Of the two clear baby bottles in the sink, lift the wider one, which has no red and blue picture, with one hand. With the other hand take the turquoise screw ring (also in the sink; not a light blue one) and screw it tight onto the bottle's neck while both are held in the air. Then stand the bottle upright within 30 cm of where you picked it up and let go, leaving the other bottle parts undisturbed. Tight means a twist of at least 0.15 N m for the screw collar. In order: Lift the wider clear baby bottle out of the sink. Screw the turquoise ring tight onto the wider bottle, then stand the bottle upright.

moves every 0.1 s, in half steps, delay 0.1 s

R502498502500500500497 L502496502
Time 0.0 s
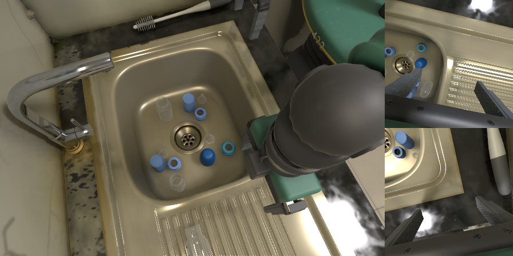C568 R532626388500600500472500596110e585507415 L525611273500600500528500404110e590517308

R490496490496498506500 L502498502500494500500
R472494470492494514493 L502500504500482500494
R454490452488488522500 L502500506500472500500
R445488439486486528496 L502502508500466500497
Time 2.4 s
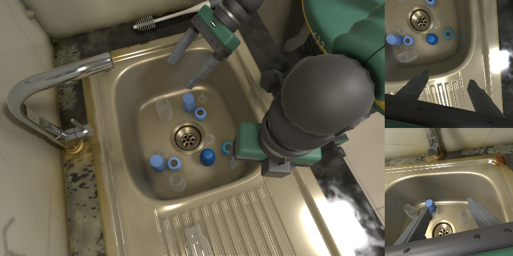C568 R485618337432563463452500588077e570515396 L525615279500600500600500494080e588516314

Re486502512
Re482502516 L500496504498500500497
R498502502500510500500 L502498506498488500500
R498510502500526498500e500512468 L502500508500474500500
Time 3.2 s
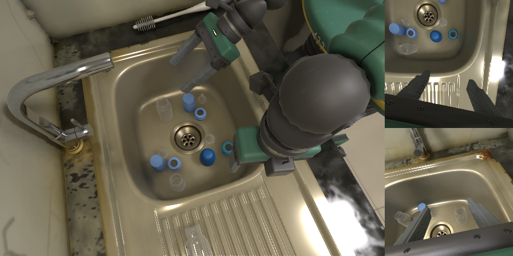C568 R484620337428564474466500594077e567517395 L525616280500600500600500509077e588516315

R496514504500522498500 L502498506500476500500
R494524502502532494500 L502500508500466500497
R496532502502538494500 L502504508500462500500
R496542502500538494500e468542458 L502502508500460500496
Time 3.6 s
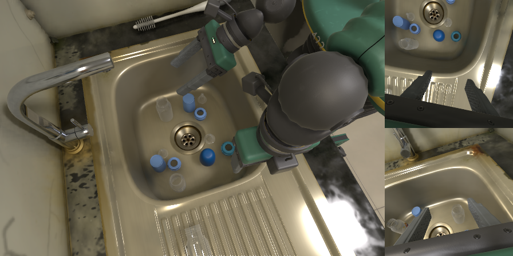C568 R483625338426567490486500599077e564522388 L525617281500600500595500530070e588516316

R496556500500538492500 L502502508500460500500
R492570498500536490500 L502502508500462500497
R492582494498534490500e452576452 L502502508500464500500
R494574494498530492500e458572460 L502500508500470500500
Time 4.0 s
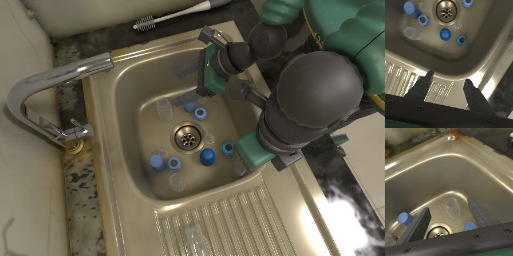C568 R481640337431571509513500599077e555535379 L525618282500600500583500555063e587517318

R496554496498522496500e472556472 L500498508500478500500
R498530498498510498500 L500498506500488500500
R500510500
R502498502500500500500
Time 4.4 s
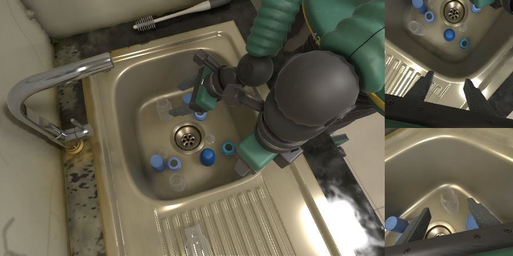C568 R480648336434573516523500597077e551543375 L525618283500600500577500564063e587517319

hold
L502496502
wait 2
R500496504 L502496504
R500494504 L504494504
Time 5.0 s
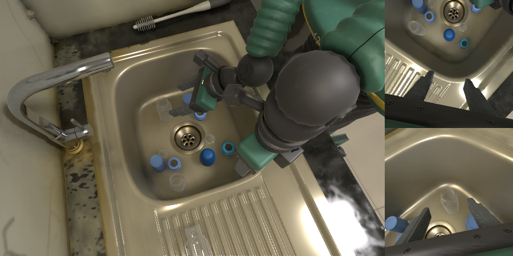C568 R481648336434573516523500597077e551543375 L525618283500600500577500564063e587517319

L504494504
hold
R502496502
hold
R500498502
R492514504500500504500
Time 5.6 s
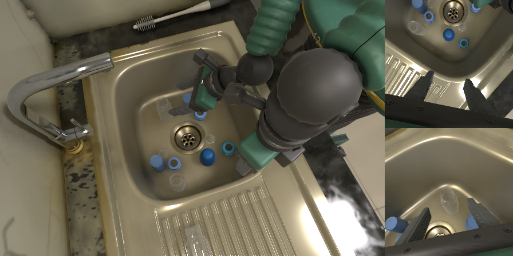C568 R480648336434573516523500597077e551542375 L526618283500600500577500564063e587516319

R482532508502500508500
R472550508502500512500e478552482
R466560510504500514497e472566482
R464558512502500512500
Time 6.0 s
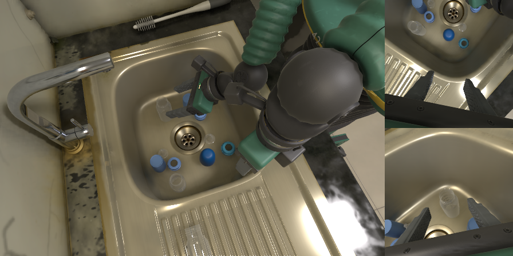C568 R476656337429569517523500597077e548552371 L526618283500600500577500564063e587516319

R468550512502500510494
R472540510e480550498
R478532508
R482522506
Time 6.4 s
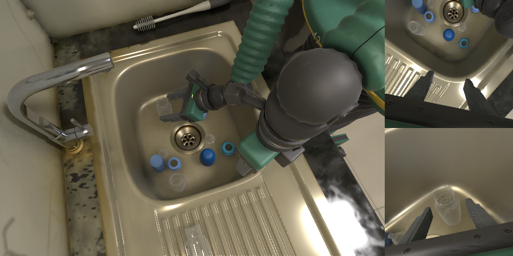C568 R469666339426565519524499597070e544562370 L526618283500600500577500564063e587516319

R490512504
R496504502
R500500502500500500497
hold
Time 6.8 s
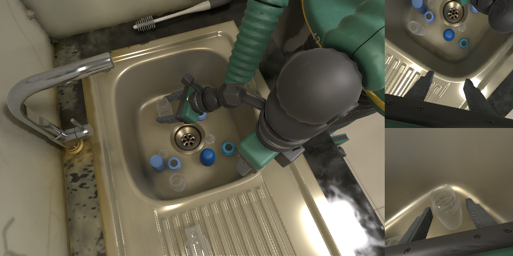C568 R467669339426564518524499597070e543565370 L526618283500600500577500564063e587516319

R500496502498500500492
hold
R502496504500498500492
hold
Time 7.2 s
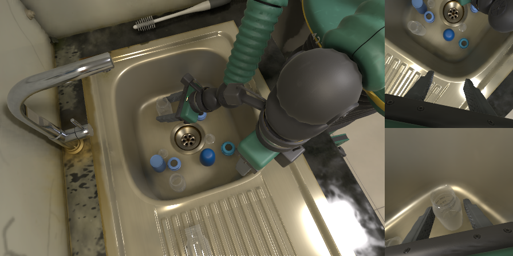C568 R467669339426565518524500597055e543564370 L526618283500600500577500564063e587516319

R502498502500500502492
hold
R500498500500500500492
R500498502
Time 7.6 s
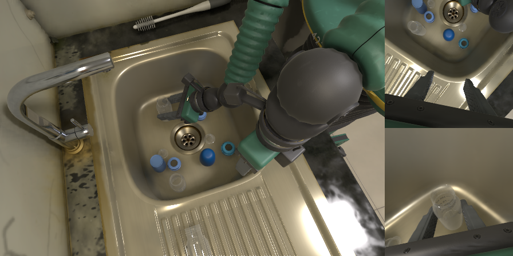C568 R467669339425564518523500597048e543564370 L526618283500600500577500564063e587516319

hold
hold
R504468502 L496502516498490500500
R506438504 L492510528498478498500
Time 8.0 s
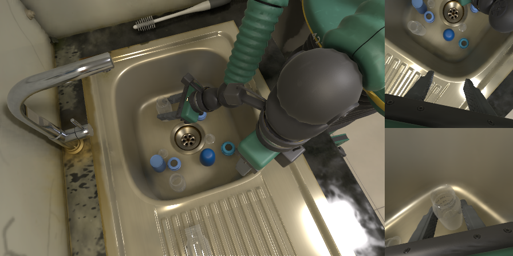C568 R467668339426564518523500597047e544563370 L525618284500600500576500565063e587516319

R508412504500498500500 L490516540500470498500
R510402506500498500500 L488520544500468498500
R514400506500498500500 L488522546498466498500
R520404506500496500500 L488522548498464498497
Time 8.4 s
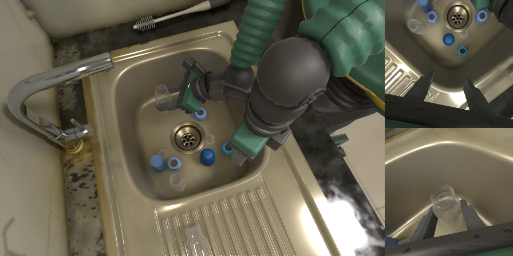C568 R469649340425564516521500598047e547547376 L522623292502600500559499581063e584518323

R538418512500492500500 L486522548500464498500
R560432519500486500500 L486522546500464498500
R582448523500480500500 L488522546500466498500
R596460525500478500500 L488526544500468498500
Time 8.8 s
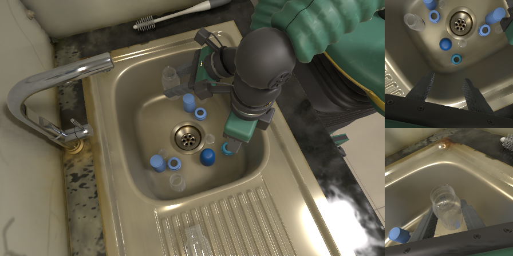C568 R481635343424564508511500599047e555531383 L519628302504600500536498593060e580521328

R598466527500476500500 L492542534500470498500
R592470525502478500500 L496560524500474498500
R570476519502484500500 L502580514500478498500
R546484512500490500500 L506592508500482500500
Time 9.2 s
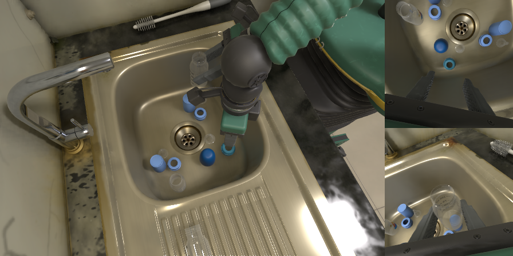C568 R499629348423564496495500600047e566520391 L518641307506600501517498599060e573527330

R522492506 L508596502500486500500
L508588502500488500500
R502498500 L506566502500490500500
L504542502500492502500
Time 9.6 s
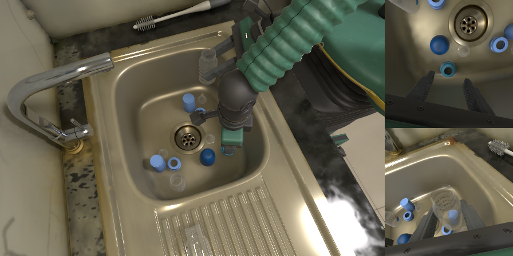C568 R501628348423564495494500600047e568518392 L519659308507600502508497600060e565536330

L504518502
hold
hold
hold
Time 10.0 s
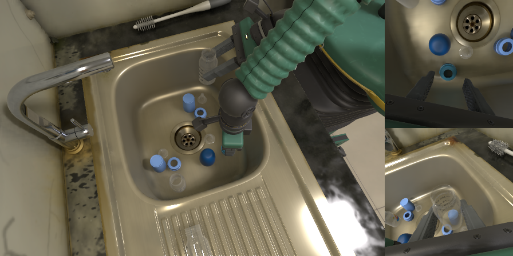C568 R501628348423564495494500600047e568518392 L520662308506600502506498600060e564537330

hold
hold
hold
R502498500 L500498500
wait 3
L504516500
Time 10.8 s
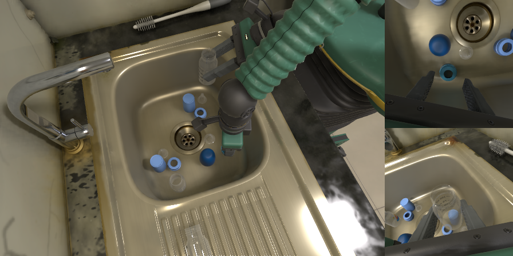C568 R501628348423564495494500600047e568518392 L519662307506600502506498600060e564537330

L504536498
L506550498
L506550500500500500497
L506544500
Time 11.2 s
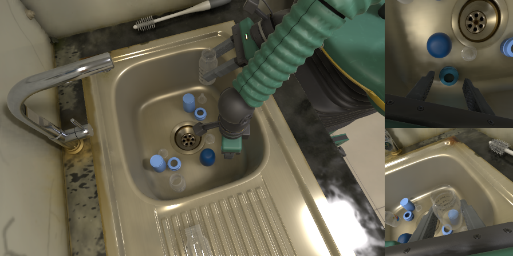C568 R501628348423564495494500600047e568518392 L520672307507600502506497600057e560543328

L504534500
L502522502
L502512502
hold
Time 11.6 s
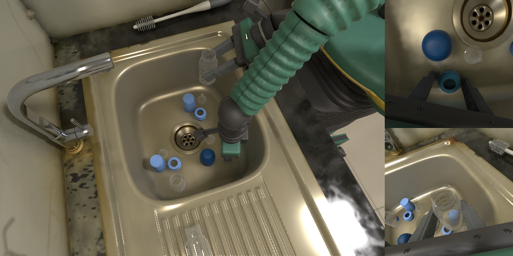C568 R501628348423564495494500600047e568518392 L520678307507600502506497600057e558546328

hold
hold
L502498500500500500495
hold
L500498502500500500495
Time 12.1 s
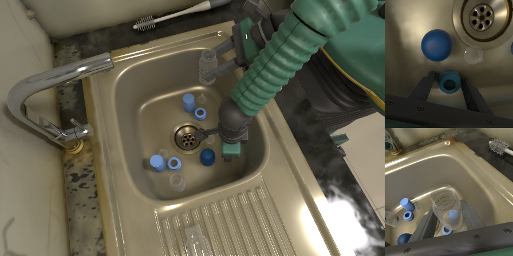C568 R501628348423564495494500600047e568518392 L521678307507600502506497600052e557546328

L500496502
L502496502498500500495
hold
L502498500500500500495
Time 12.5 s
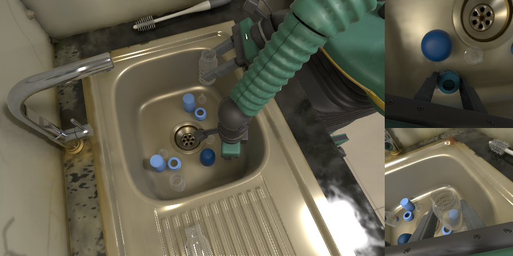C568 R501628348423564495494500600047e568518392 L521678307507600502506498600045e557546328

hold
hold
hold
L498466500
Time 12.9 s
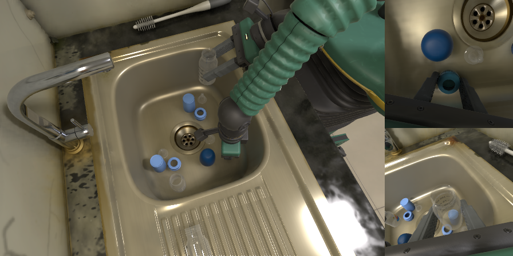C568 R501628348423564495494500600047e568518392 L521678307507600502506498600044e557547328

L496432500
L496406500
R504496502 L496396500e538444506
L494392500500502498500e540446504
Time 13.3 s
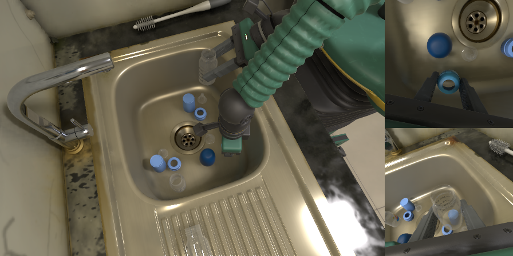C568 R501628348423564495494500600047e568518392 L520664307506600502506498600044e564536330

L494394502500504498500
L494406506500512498500
L494416512500520500500
L494428518500528500500
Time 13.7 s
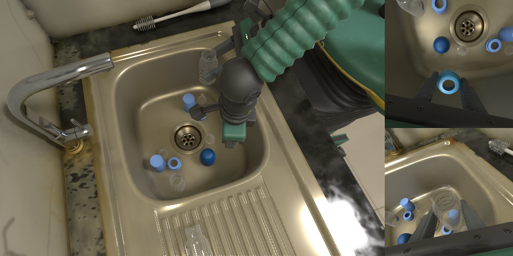C568 R501628348423564495494500600047e568518392 L518644308506600502512498599044e572527331

L494436520500534498500
L494442522500538498500
L494444522500538500500
L494442524500538500500
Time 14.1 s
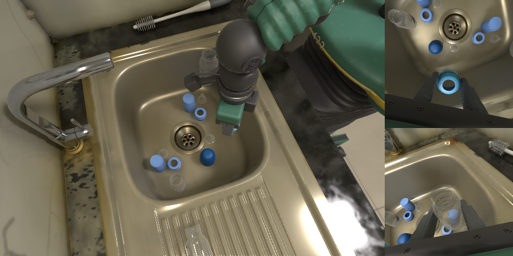C568 R501628348423564495494500600047e568518392 L517631312507600500536498593044e577522332

L496440524500538500500
L494440522500538500500
L494442522500536500500
L494442524500536498500
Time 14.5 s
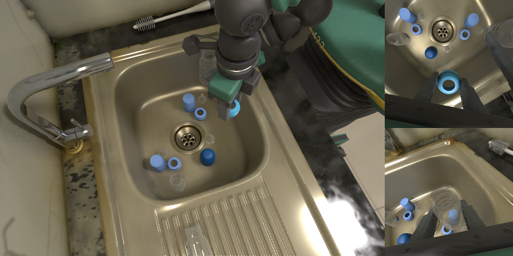C568 R501628348423564495494500600047e568518392 L515619316506600498560498580044e582519332

L494442524500538500500
L494442524500538500500
R502496500500498500500 L492444528500536500500
R504496500 L488454542500534500500
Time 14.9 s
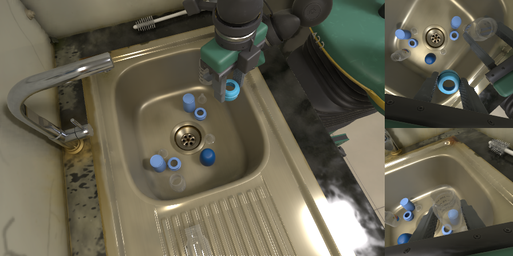C568 R501628348423564495493500600047e568518392 L513607321506600496579498561044e585517333

L481468558500534500500
L475482578498532500500
L471492594500530500500e472522516
L471502590500524500500e468524510
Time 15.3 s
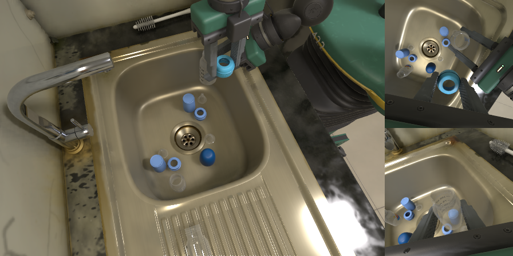C568 R502628348423564494493500600047e568518392 L509601334505600494592498540044e582520336

L475512574500520500500e468524506
R502496500502500500500 L486516548502512500500e478518504
L494516524502506502500e488510498
L500508508
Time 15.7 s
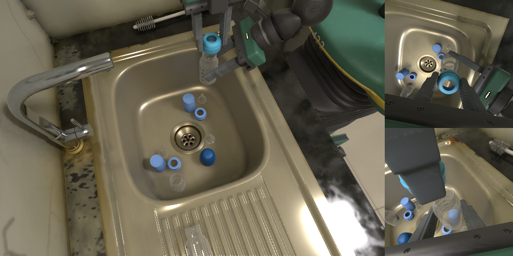C568 R502628348424564495493500600047e568518392 L504604347504600494596497529044e577523337

hold
L502498500500500500500
hold
hold
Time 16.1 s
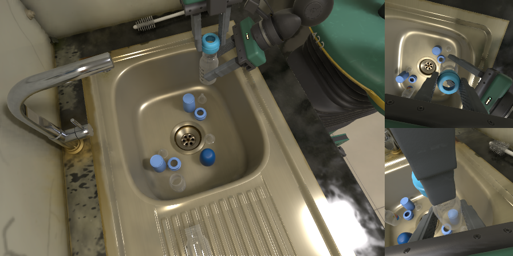C568 R502628348423564495493500600047e568518392 L504605348504600494596498528044e577524337

hold
hold
L504496498
hold
hold
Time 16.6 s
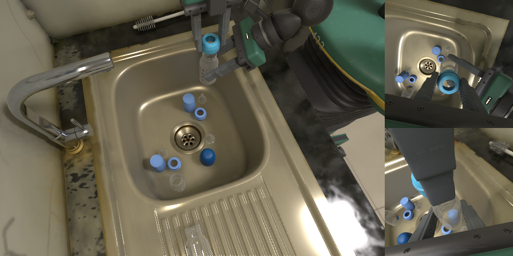C568 R502628348424564495493500600047e568518392 L504605348504600494596498528044e577523337

L502498500
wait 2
L502502500512500504500
L504508500524500506500
L504512498530500508500
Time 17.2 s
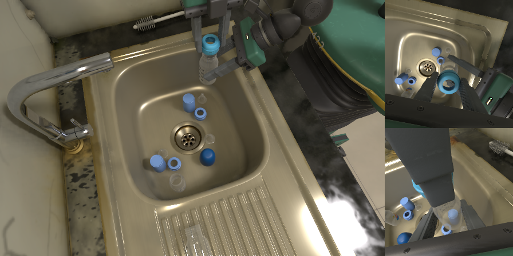C568 R502628348424564495493500600047e568518392 L504607348502600502596498528044e579522334

L502514498528500506500
L502514498518500504500
L502514502
L502508506502490498500
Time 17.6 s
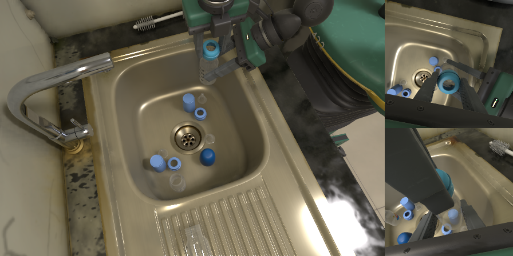C568 R502628348424564495493499600047e568518392 L504610347499599515596497527044e580520330

L502502506500476496500
L500500506500462492500
L500500508502454490500
L500500506500448488500
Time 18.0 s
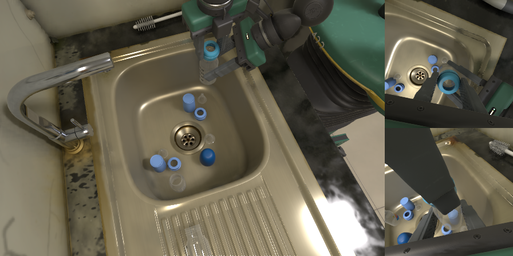C568 R502628348424564495493500600047e568518392 L504611348500599516586492550044e579521331

L500502506496446488500
R502496500500500500500 L502504504488450490500
L502504504482456490500
L502506502478464492500e484516524
